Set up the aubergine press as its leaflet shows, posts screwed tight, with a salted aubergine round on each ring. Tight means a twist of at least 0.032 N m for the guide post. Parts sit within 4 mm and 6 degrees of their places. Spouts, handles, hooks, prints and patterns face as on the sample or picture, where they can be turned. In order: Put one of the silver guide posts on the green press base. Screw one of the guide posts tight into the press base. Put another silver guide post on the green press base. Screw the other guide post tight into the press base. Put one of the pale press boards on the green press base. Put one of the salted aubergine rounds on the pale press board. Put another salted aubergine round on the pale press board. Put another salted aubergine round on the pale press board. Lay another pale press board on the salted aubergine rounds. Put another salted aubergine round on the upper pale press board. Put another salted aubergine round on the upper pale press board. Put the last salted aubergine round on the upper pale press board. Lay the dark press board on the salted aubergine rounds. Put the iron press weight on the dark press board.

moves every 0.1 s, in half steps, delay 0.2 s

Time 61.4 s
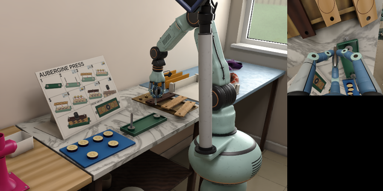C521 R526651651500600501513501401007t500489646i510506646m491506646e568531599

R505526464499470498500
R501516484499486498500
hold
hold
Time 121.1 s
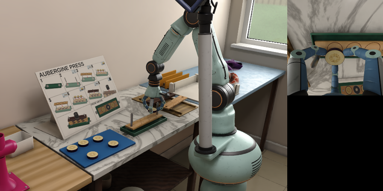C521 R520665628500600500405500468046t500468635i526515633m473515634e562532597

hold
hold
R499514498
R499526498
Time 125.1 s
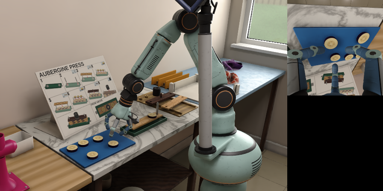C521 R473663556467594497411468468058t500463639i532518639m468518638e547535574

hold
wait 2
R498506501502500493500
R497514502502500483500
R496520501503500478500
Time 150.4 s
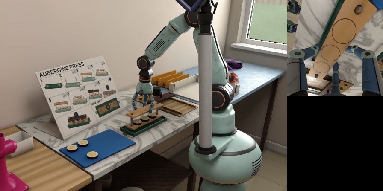C521 R508658618500600500425500566064t500453647i531519646m469519646e562531592

R500538500
R500524500t500511498i500493499m500492499
R500512500t500504500i500497500m500497500
Rt500499500i501501501m499501501
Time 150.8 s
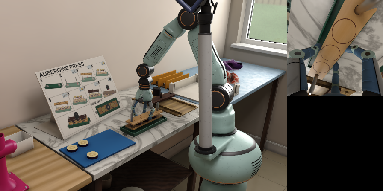C521 R508667618500600500425500566064t500453647i531519646m469519646e556534595

Rt500497500i503502501m497502501
Rt500496500i505502501m495502501
Rt500491500i514506500m486506500
Rt500494500i513506500m487506500
Rt500497500m490505500
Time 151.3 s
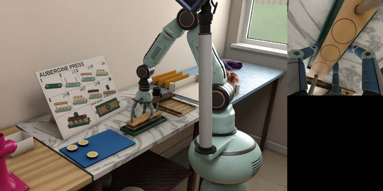C521 R508668618500600500425500566070t500450647i533521647m467521647e555535596

Rt500501500i505502500m495502500
Ri503501500m497501500
hold
hold
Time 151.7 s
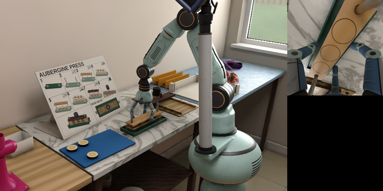C521 R508668618500600500425500566092t500445647i546527647m454527647e555535596

R500476500
R499450498
R495426494502498503500
R489410489502494506500t500506500i495497500m505497500
R475410474504486515500t500512498i490494498m510494498
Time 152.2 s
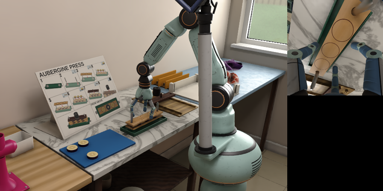C521 R508662618500600500425500566093t500445647i547527647m453527647e558533594

R461422460507478522500t500512498i490494498
R449454448512472529500t500511494i490494493m510494493
R440482443515470532500t500505498i495497499m505497499
R431496434515466529500t500506499i493496498m508496498
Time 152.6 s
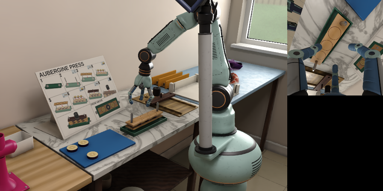C521 R502643613489599504419489558074t500455645i539523646m461523645e573527586

R425500429514462525500t500503496i498499496m502499496
R421502427514460517500t500503498i497498498m503498498
R419502426511460511500t500499499i501500497m499500497
R419502426509462508500t500499500i500501500m499500500
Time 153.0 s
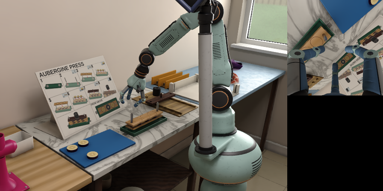C521 R487641599466594509412465533057t500463642i531518642m469518642e574526583

R419502426508462504500t500503499i495497498m505497498
R418502424510460503500t500500499i501501500m499501500
R419502426510460503500t500503499i496498498m504498498
R419500426510460503500t500498499i503502500m497502500
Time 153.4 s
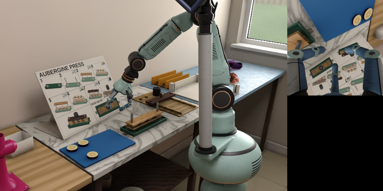C521 R468641582459591505409459503056t500464640i531518640m469518640e562529581

R421504427508462504500
R426522431508464504500m497502500
R433544440508468504500
R451570457508478504500
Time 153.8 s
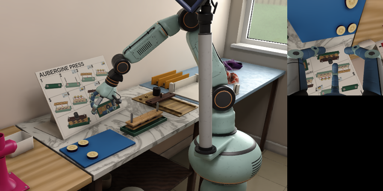C521 R450641566457590500413459473055t500464639i531518639m469518639e549535577

R470588475505486504500
R487580490
R496556498
R500530500
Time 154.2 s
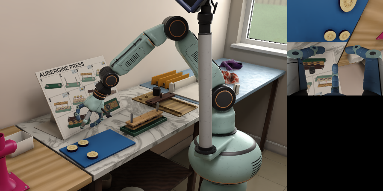C521 R439655555456590497421460455058t500463639i532519639m468519639e534544572

hold
hold
hold
hold
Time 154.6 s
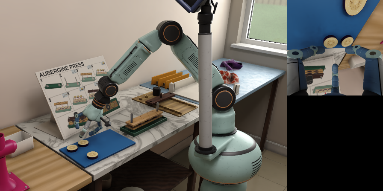C521 R439663555455589497421459455058t500463639i532519639m468519639e530548571

R498504501501500492500
R498510501502500483500
R497516500500500477500
R497518500502500473500
R497518500502498470500
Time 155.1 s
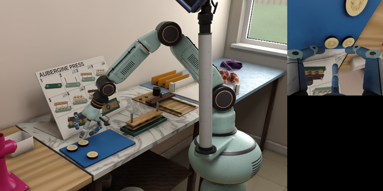C521 R439664555461592498419464454058t500463639i532519639m468519639e528549571

R496518498502498470500
R496518498502500470500
R497520500502500473500
R497524500501500479500
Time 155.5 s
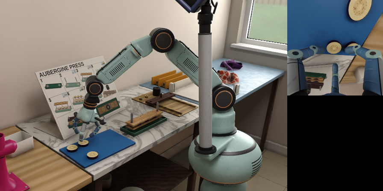C521 R439668555482598499413483453058t500463639i532519639m468519639e521557570

R497528500502500483500
R499526498
R500522500t500502498i499499498m501499498
R501514502500500500500t500504498i497498499m504498499
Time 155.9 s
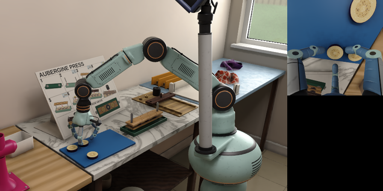C521 R439673555499600500411499454058t500463639i532519639m468519639e514567568

R500508500t500502497i498498496m502498496
R499506498t500501500i499499500m502499500
R500506500t500502500i497498500m503498500
R500506500t500502498i499499497m501499497
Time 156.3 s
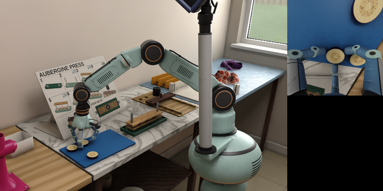C521 R439677555500600500411500454052t500466637i530517637m471517637e512569568

R500508500t500502499i499500499m501499499
Rt500502500i496498498m503498498
Rt500501501i496498499m504498499
Rt500502500i496498498m504498498
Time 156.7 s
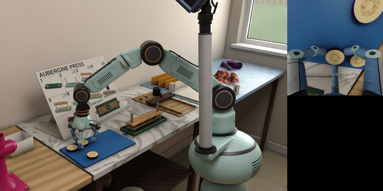C521 R439678555500600500411500454048t500468635i528516635m472516634e512570568

Rt500502499m503498497
Ri497499498
hold
R500498500
R500480500
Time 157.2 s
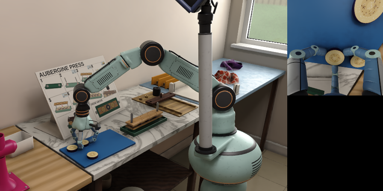C521 R439678555500600501411501454046t500468634i526515634m474514633e512570568

R501454502m503499499
R506428505
R513412510i498498498
R526410523500502500500
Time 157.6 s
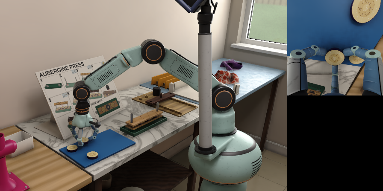C521 R439673555500600501411500454046t500468635i526515634m474514633e514567568

R541418536
R558438551500502500500i497499499m502499499
R568460561499504498500t500503499
R573480565500504497500
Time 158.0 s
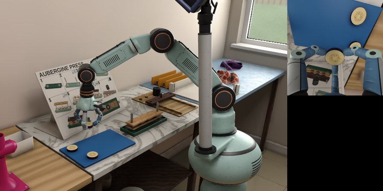C521 R445654560499600500411500454046t500468635i527515633m474515633e523554571

R576492568502504499500
R577498569502504499500
R576500568500504497500
R577500569500506497500
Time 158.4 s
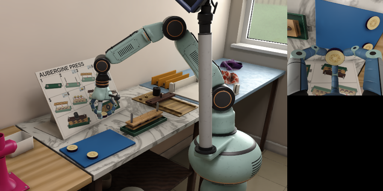C521 R460649575499600500410499457046t500469635i527515633m474515633e537542579

R576500568
R576500568500504500500
R576500568500504500500
R576500568502504499500
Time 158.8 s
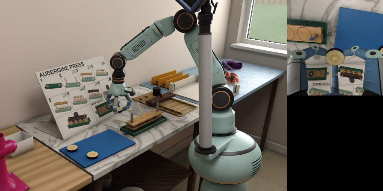C521 R478649590500600500408500460046t500469635i527515633m474515633e549535584

R577500567502504499500
R576500568502504499500
R576502568502504499500
R576508568502504499500
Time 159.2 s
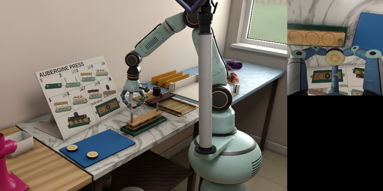C521 R495649605499600500407499463046t500469635i527515633m474515633e561531588

R574516566502504499500i498498500m502499500
R568532561502504499500
R558546551500504497500
R536548533
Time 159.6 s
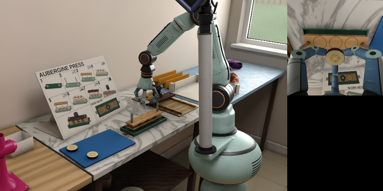C521 R512650620499600500406499466046t500469635i527515633m474515633e568528589

R514542515
R504526505
hold
R500500500
